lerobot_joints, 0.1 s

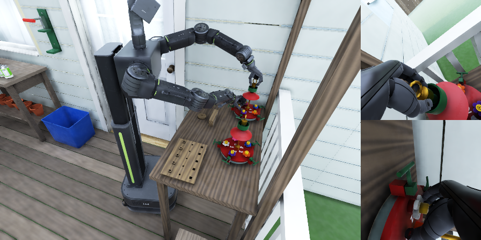R joints 65 -9 -94 43 22 -23 3, 652 154 52, 70 -12 -70, 23 97 6, 48, tips 13 9 104, 18 69 105, 3 69 105, -10 70 102, -23 71 92. L joints 106 24 -120 69 87 -46 44, 687 139 233, -1 1 -100, -99 11 1, 18, tips 13 -24 104, 20 -54 105, 5 -55 104, -9 -34 49, -18 -34 44. Torso joints 767. Base. Camera 318 -921 774, -6 78 -62, 100 7 0
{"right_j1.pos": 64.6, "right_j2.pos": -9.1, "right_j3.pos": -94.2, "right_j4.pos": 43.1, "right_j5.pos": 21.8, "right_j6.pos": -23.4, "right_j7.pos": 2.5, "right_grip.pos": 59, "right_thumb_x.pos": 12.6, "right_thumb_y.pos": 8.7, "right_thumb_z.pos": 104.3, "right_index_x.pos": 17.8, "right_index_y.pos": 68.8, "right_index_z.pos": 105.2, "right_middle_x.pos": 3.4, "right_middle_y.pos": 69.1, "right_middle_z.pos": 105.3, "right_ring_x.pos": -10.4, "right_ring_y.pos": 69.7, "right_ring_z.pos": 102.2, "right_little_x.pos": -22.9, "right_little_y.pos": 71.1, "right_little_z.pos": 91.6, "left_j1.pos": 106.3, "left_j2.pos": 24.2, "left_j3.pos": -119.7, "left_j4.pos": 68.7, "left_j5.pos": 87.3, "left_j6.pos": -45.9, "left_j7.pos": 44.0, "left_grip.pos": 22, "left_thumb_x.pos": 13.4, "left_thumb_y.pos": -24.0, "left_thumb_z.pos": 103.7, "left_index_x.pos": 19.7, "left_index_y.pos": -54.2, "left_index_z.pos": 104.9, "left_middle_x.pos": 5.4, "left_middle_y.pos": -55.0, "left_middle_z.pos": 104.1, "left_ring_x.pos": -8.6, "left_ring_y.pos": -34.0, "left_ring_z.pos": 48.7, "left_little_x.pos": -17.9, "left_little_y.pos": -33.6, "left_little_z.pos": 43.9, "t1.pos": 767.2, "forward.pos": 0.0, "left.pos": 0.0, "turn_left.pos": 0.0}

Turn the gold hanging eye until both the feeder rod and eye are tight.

{"right_j1.pos": 64.4, "right_j2.pos": -10.1, "right_j3.pos": -95.3, "right_j4.pos": 40.5, "right_j5.pos": 24.2, "right_j6.pos": -22.4, "right_j7.pos": 1.0, "right_grip.pos": 57, "right_thumb_x.pos": 21.6, "right_thumb_y.pos": 9.2, "right_thumb_z.pos": 104.3, "right_index_x.pos": 22.8, "right_index_y.pos": 67.1, "right_index_z.pos": 105.5, "right_middle_x.pos": 3.4, "right_middle_y.pos": 69.1, "right_middle_z.pos": 105.3, "right_ring_x.pos": -10.5, "right_ring_y.pos": 70.0, "right_ring_z.pos": 102.2, "right_little_x.pos": -22.7, "right_little_y.pos": 71.7, "right_little_z.pos": 91.4, "left_j1.pos": 96.3, "left_j2.pos": 27.2, "left_j3.pos": -103.1, "left_j4.pos": 57.3, "left_j5.pos": 107.7, "left_j6.pos": -48.4, "left_j7.pos": -12.4, "left_grip.pos": 4, "left_thumb_x.pos": 13.6, "left_thumb_y.pos": -35.5, "left_thumb_z.pos": 100.5, "left_index_x.pos": 18.8, "left_index_y.pos": -47.3, "left_index_z.pos": 103.0, "left_middle_x.pos": 4.4, "left_middle_y.pos": -48.8, "left_middle_z.pos": 102.3, "left_ring_x.pos": -8.1, "left_ring_y.pos": -35.0, "left_ring_z.pos": 47.6, "left_little_x.pos": -17.7, "left_little_y.pos": -34.7, "left_little_z.pos": 42.7, "t1.pos": 766.3, "forward.pos": 0.0, "left.pos": 0.0, "turn_left.pos": 0.0}
